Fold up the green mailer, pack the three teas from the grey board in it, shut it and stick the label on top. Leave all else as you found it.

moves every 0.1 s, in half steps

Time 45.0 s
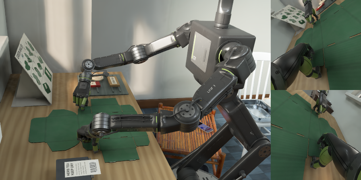C525 R448682573499599489493489401031t515514608i516577608m506544574r490540566l479539560e514626636 L468682498494599510553512416032t514486608i516423608m506456574r490460566l478461560e555624469

R510448475 L497446528t503496498
R512450468494500501500t502505498 L496450536506500503500t503495497
R513458462488502500500t503505497 L493460539509498504500
R511466459480502500500t503505498 L490468543517498509500t503495498
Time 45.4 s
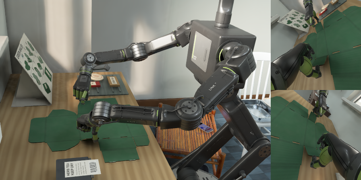C525 R450671569498599485492485401030t515516607i516577608m506544574r490540566l479539560e513624638 L467671502491599512553515416029t515483607i516423608m506456574r490460566l478461560e555621466

R512474457473504501500 L490476547524496514500
R512484457469504503500t501502499 L490484545527494517500
R509490459465506502500 L491490541529494517500t501501500
R509494461463506503500t500499500 L491496539529496519500
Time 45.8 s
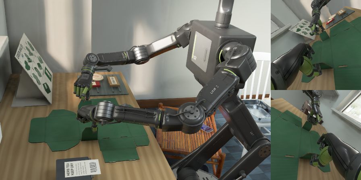C525 R451666559496593465490464407025t518521605i516577607m506544574r490540566l479539560e516629638 L464666512480593530553536423025t518479605i516423608m506456574r490460566l478461560e558626467

R509498463463504503500t499498501 L491500537531496522500t500503501
R510502465462504505500t499497501 L492502535531496522500t499504501
R510506469462502505500t499497501 L492504533531498522500
R510512469465502504500 L494512531527498521500t499502500
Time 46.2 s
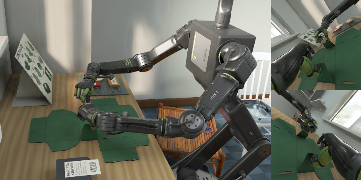C525 R453666551492580441490441420027t517518606i516577608m506544574r490540566l479539560e522638634 L461666520466580549547560435028t517482606i516423608m506456574r490460566l478461560e561636474

R510520469471502503500t499498500 L494522531521498518500t499502500
R509528471481500503500 L495530530516500513500t499502500
R509536473491500503500t499499500 L495536528t499502500
R507530481 L496530520t499501500
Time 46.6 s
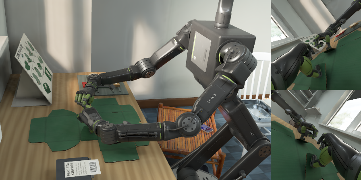C525 R454672545490571430491429430029t516517607i516577607m506544574r490540566l479539560e525642625 L459672526458570558541571443029t516484607i516423608m506456574r490460566l478461560e560641483

R506514491 L500514510
hold
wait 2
Lt500500499
Rt501500500
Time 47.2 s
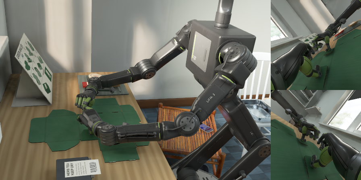C525 R454674543490571430491429430029t515517607i516577608m506544574r490540566l479539560e525643623 L459674527458571557541571443029t515484607i516423608m506456574r490460566l478461560e559642485

Lt501499499
hold
R499482508504498499500 L501482494496502497500
R495454517513494498500t501500500e480476533 L503454482489506492500e495472460
R493436527518492499500 L507434473486508489500t500501500e494458444
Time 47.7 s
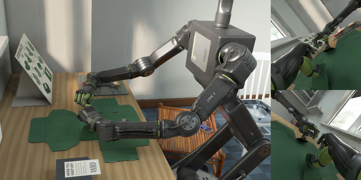C525 R453668546492575434492434425029t516517607i516577607m506544574r490540566l479539560e523641627 L459668525463575554542566438028t516482606i516423608m506456574r490460566l478461560e559639481

R494438531523490498500 L512436470482508489500e491452448
R500446536527492497500 L516446468478508486500
R505456541529492497500 L522456465475508483500
R512466549531492499500 L535464464473508483500
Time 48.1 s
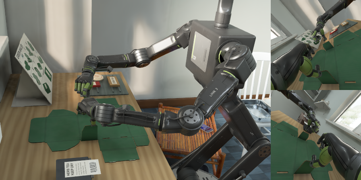C525 R454658555497587450496450413029t517517607i516577608m506544574r490540566l479539560e518632636 L463659517475587542545549425028t516483606i516423608m506456574r490460566l478461560e558629470

R521472555533490500500 L546472461473510483500
R527482566533490500500 L555482455472510485500
R527496576531488499500 L560496448474512487500
R528510584526486501500 L565508441478514488500
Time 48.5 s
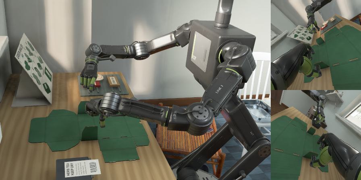C525 R459656570500596472503472404029t517517607i516577608m506544574r490540566l479539560e516625647 L476657506487596525542528414028t516483606i516423608m506456574r490460566l478461560e562621460

R529520588522486500500 L569520435480514488500
R529528590520486502500 L569528433481514491500e537486466
R529534590516486501500 L567534435485514493500e538490470
R526540582510488500500 L561538442491512494500e538498478
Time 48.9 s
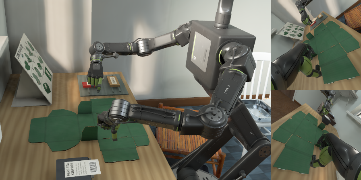C525 R465663590501599485513485402029t517517607i516577608m506544574r490540566l479539560e521623657 L490664491494599513535515407028t516483606i516423608m506456574r490460566l478461560e571618452

R522548571506492499500 L554546449494508497500e537506484
R517556562504494501500 L545556453498506500500e532512490
R515562551 L538562460498504500500
R512550537500498500500 L527550472
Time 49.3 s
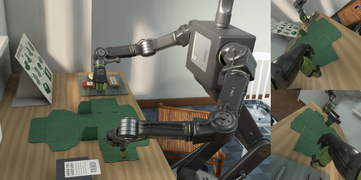C525 R468674602501599488517488402029t517517607i516577608m506544574r490540566l479539560e526626664 L499675482496599512531513406028t516483606i516423608m506456574r490460566l478461560e579620449

R505524517 L514524488
hold
hold
hold
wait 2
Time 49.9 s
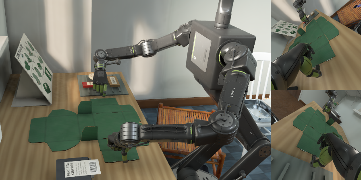C525 R468678604502599488517487402029t517517607i516577608m506544574r490540566l479539560e527626664 L500678480496599511531512406028t516483606i516423608m506456574r490460566l478461560e580621449

L502496502
hold
hold
L502496500
hold
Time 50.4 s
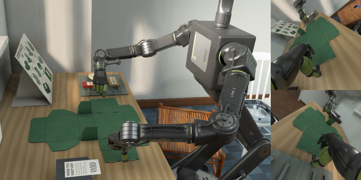C525 R468678604502599488517488402029t517517607i516577608m506544574r490540566l479539560e527626664 L500678481496599511531512406028t516483606i516423608m506456574r490460566l478461560e580621449

R502502500 L502500500
R500518502 L502520500
R498536502500498500500 L504536503
R500532500 L504532503
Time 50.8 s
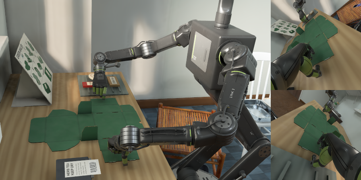C525 R468682604502599487518487402029t517517607i516577608m506544574r490540566l479539560e527628662 L500683481496599512531512406028t516483606i516423608m506456574r490460566l478461560e580623450

R502518500 L500518500500500500500
R504516503t499500500 L500508500
hold
Rt499500500
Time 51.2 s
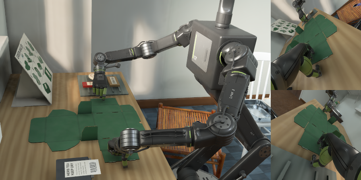C525 R468683604501599489518489402029t517517607i516577608m506544574r490540566l479539560e526628661 L501684481496599512531512406028t516483606i516423608m506456574r490460566l478461560e579624451

hold
R502514500t498500500e498498500
R505508495e498498500 L499500508
R506502487 L495498517
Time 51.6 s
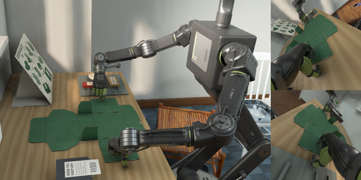C525 R468683603501599489518489402029t516517607i516577608m506544574r490540566l479539560e526627662 L500684481496599511531512406028t516483606i516423608m506456574r490460566l478461560e579624451

R508500477 L493498525
R510500475 L495498526t500501500
R509498485 L501498516
R505494495t501500500 L503496509
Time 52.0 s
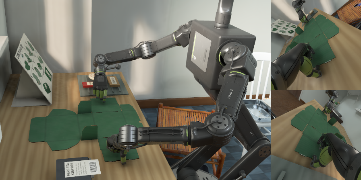C525 R469683599502599488518488402029t515517607i516577608m506544574r490540566l479539560e526628661 L499684485496599511531512406029t516484607i516423608m506456574r490460566l478461560e578625452

R503478496 L501478506
R503458492 L499460508
R506450487 L498450514
R507452481 L496452520t500499500
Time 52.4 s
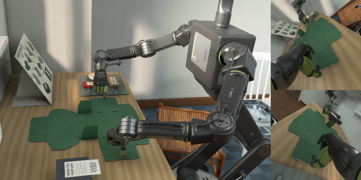C525 R470676597502599488518488402029t516517607i516577608m506544574r490540566l479539560e526626662 L499678487496599511531512406029t516484607i516423608m506456574r490460566l478461560e578623451

R509456475 L495456526
R510462469498500500500 L494462531502500500500
R511468463492500499500 L491468537508500503500e489496502
R511474461486500498500 L491474541515500505500e491502504
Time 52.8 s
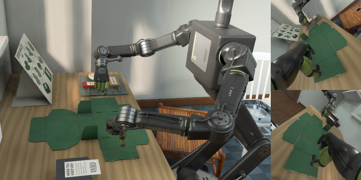C525 R471668591502599485518485403029t516517607i516577608m506544574r490540566l479539560e525625662 L497669494495599514531514406028t516483607i516423608m506456574r490460566l478461560e577621450

R513482460480500496500 L490482543519500505500
R514488458478500496500 L490488545521500508500
R514498456476500496500 L492498545521500508500
R514506458476500496500 L492506543521500508500
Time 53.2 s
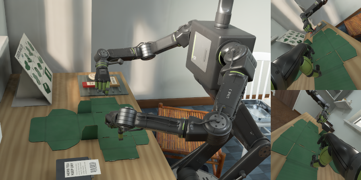C525 R474666580505595468517468407029t516517607i516577608m506544574r490540566l479539560e525629659 L494667505490595530530532410028t516483607i516423608m506456574r490460566l478461560e576625453

R514516458478500496500 L491516541521500508500
R511522461482500497500 L491524539517500505500
R510528467490500498500 L494528533509500504500
R509530475 L495530526
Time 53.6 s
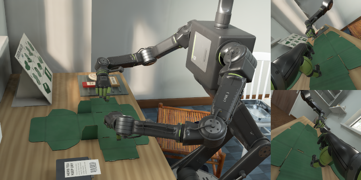C525 R476672571507591459517458411029t516517607i516577608m506544574r490540566l479539560e527635654 L492673513487591540528542414028t516483607i516423608m506456574r490460566l478461560e575631458

R507528483 L497528518502500500500
R506526489e500506490 L500526512
R505524493e499504492 L501524508
R503520496 L501522506
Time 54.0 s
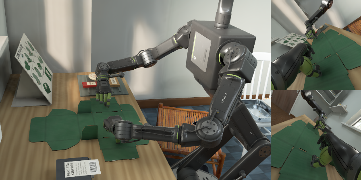C525 R477677569507591459517458411029t516517607i516577608m506544574r490540566l479539560e528637651 L491679516487590541528543414028t516483607i516423608m506456574r490460566l478461560e574634461

R502512498 L501512504
hold
hold
R503482492 L501476504496500499500
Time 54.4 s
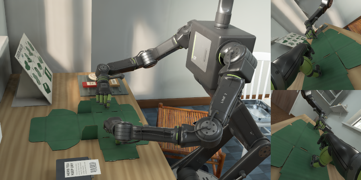C525 R477678569507591459517458411029t516517607i516577608m506544574r490540566l479539560e528638650 L491679516487591540528542414028t516483607i516423608m506456574r490460566l478461560e574635462

R504464487502500500500 L498454510494500499500t500501500
R506452487506500501500 L498446514492498499500e489470482
R506448489508500501500 L498450520492496497500
R503440492510500502500 L499454530491484496500
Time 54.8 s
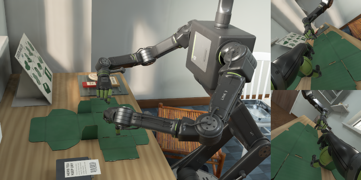C525 R478669566506593463517462409029t516517607i516577608m506544574r490540566l479539560e526635652 L491669520488593534532536412029t516484607i516423608m506456574r490460566l478461560e572629458

R503432496514500502500 L499460538491472496500
R502436498516500503500 L504474535494466499500
R502446500518500503500 L509488530498466502500
R500462512518500503500 L513498527502466502500
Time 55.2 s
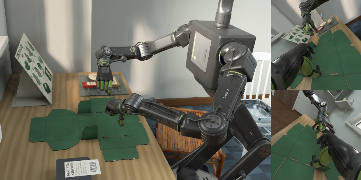C525 R478657566505596473517472405029t516517607i516577608m506544574r490540566l479539560e521628653 L491665526482595527550532420029t516484607i516423608m506456574r490460566l478461560e575626455

R495476526514498502500 L516502525504466503500
R494486544512498502500 L518504526504466503500
R491488559512496502500e501474529 L518506526504466503500
R489490575510496502500 L518506524505464505500
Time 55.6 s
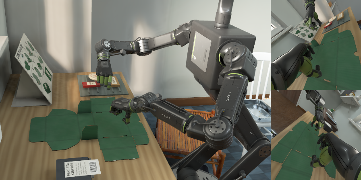C525 R476653577503599484520483403029t516517607i516577608m506544574r490540566l479539560e520622657 L494666532473594523570535438029t516484607i516423608m506456574r490460566l478461560e580630455

R486494579508496501500 L520508522503464505500
R493496552 L521508518503464505500
L522508516503464507500
L524510514503464507500
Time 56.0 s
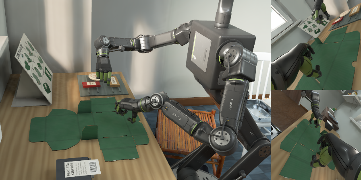C525 R474653586503599486521486403029t516517607i516577608m506544574r490540566l479539560e521620662 L498668535464592518583540460029t516484607i516423608m506456574r490460566l478461560e589644463

L524508512501464506500e542558558
R500498498 L522506512501464504500e539552564
L522504512499464506500
L524506512499464506500
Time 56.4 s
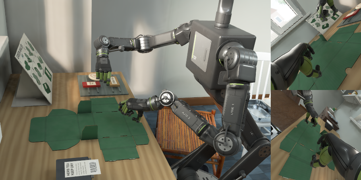C525 R474653586503599486521486403029t516517607i516577608m506544574r490540566l479539560e521620662 L502670537458590509588543481029t516484607i516423608m506456574r490460566l478461560e599656477

L524506512499464506500
L524506512499464506500
L527506511499464506500
L530508512499466506500e538518572
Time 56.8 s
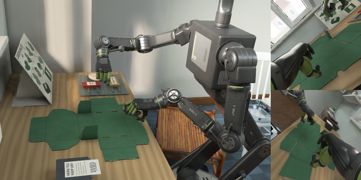C525 R474653586503599486521486403029t516517607i516577608m506544574r490540566l479539560e521620661 L507671539454589498588546506029t516484607i516423608m506456574r490460566l478461560e609663495

L534510514499468508500e533512555
L536510515497476508500e532504538
L538512515497486508500e538500527
L542516514499494508500e543496512
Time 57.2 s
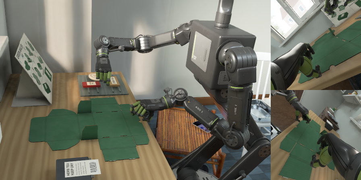C525 R474653586503599486521486403029t516517607i516577608m506544574r490540566l479539560e521620661 L516674543450585487583552521029t516484607i516423608m506456574r490460566l478461560e617664505

L542520514499498508500
L527512509
L510504502
hold
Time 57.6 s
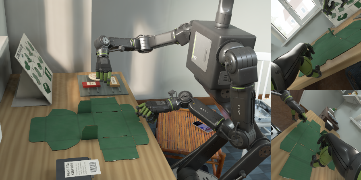C525 R474653586503599486521486403029t516517607i516577608m506544574r490540566l479539560e521620661 L520676544447584487581554521029t516484607i516423608m506456574r490460566l478461560e623664505

hold
hold
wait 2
R503498496 L503498496
hold
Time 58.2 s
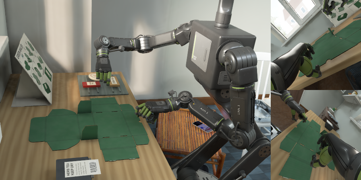C525 R474653586503599486521486403029t516517607i516577608m506544574r490540566l479539560e521620661 L520677544447584487581554521029t516484607i516423608m506456574r490460566l478461560e623664504

hold
hold
Le485500483
Le457500456
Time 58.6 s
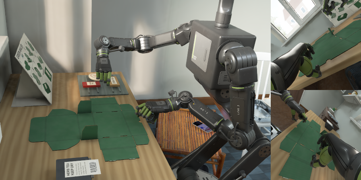C525 R474653586503599486521486403029t516517607i516577608m506544574r490540566l479539560e521620661 L520676544447584487581554521029t516484607i516423608m506456574r490460566l478461560e622664503

Le436496440
R500498498 Le428490438
L500500498e427486444
Le424482450
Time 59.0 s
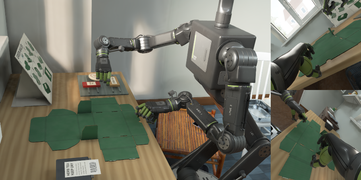C525 R474653586503599486521486403029t516517607i516577608m506544574r490540566l479539560e521620661 L520677544447584487581555521029t516484607i516423608m506456574r490460566l478461560e607662490

Le425480456
Le424476462
L502498498e422472468
Le423468474
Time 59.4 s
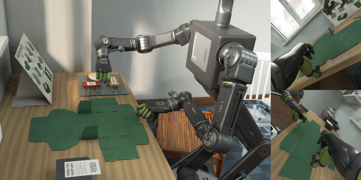C525 R474653586503599486521486403029t516517607i516577608m506544574r490540566l479539560e521620661 L520677544447584487581555521029t516484607i516423608m506456574r490460566l478461560e590657482

Le425464478
Le424462484
L500498498e424460491
Le427458497
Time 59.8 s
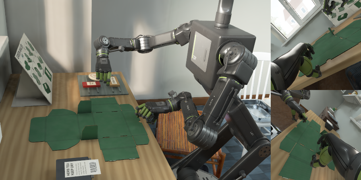C525 R474653586503599486521486403029t516517607i516577608m506544574r490540566l479539560e521620661 L520677544447584487581555521029t516484607i516423608m506456574r490460566l478461560e574648478

L502498498e429456501
Le432456506
hold
Le485488505
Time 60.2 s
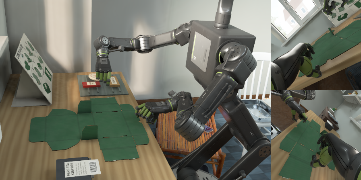C525 R474653586503599486521486403029t516517607i516577608m506544574r490540566l479539560e521620661 L520677544447584487581555521029t516484607i516423608m506456574r490460566l478461560e562641479

hold
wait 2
Ri500500501
Rt501497505i500504507m500500506
Rt502490513i502514515m499504525
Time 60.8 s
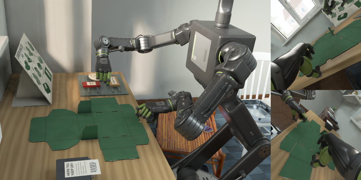C525 R474653586503599486521486403030t516516608i516578610m506544576r490540566l479539560e521620661 L520677544447584487581554521029t516484607i516423608m506456574r490460566l478461560e561640479

Rt501480516i505523515m499535546
Rt497476511i506521509m501559542
Rt499483504i504513502m501555523
Rt499491500i503505500m501530504
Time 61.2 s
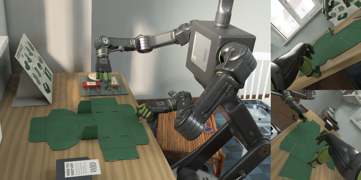C525 R474653586503599486521486403093t515492624i522605625m506595626r490540566l479539560e521620661 L520677544447584487581554521029t516484607i516423608m506456574r490460566l478461560e561640479

Rt500496499m500511499
hold
Rm500503500
hold
R502498500t500511501i500492501m500493500
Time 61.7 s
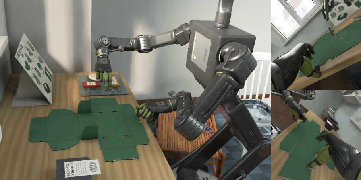C525 R474653586503599486521486403096t515488623i523606624m506606625r490540566l479539560e521620661 L520677544447584487581554521029t516484607i516423608m506456574r490460566l478461560e561640479

R501506506504500501500t500517501i500484501m500487500
R500514512508500501500t500515501i500485501m500487500
R501518516509500504500t500513500i500488500m500487500
R501516514508500503500t500507500i500495500m500488500
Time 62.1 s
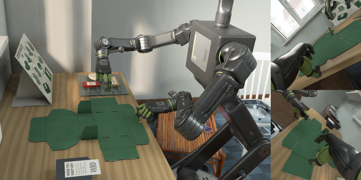C525 R474656588502599490521490403073t515504624i523590625m506593625r490540566l479539560e522620662 L520677544447584487581554521029t516484607i516423608m506456574r490460566l478461560e561640479

R501508508506500501500t500506500i500495500m500495500
Ri500496500m500495500
Rt500508500i500496500r500500499l500500499
Rt500501500r499500500l500499500
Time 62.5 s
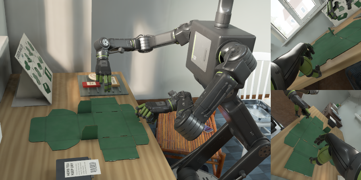C525 R474658590501600493521493403056t515512624i523583625m506583625r490540566l479539560e522620662 L520677544447584487581554521029t516484607i516423608m506456574r490460566l478461560e561640479

R499498494t500509500i500495500m500496500r500500499l500500499 L501496494500502500500
R473494467501500504500t500503500i500490500m500490500r500500501l500500501 L498486475501514496500
R446492440505500507500t500504500i500495500m500495500 L498476457502526490500
R438492428507500507500t500503500i500495500m500495500 L496472444502532488500
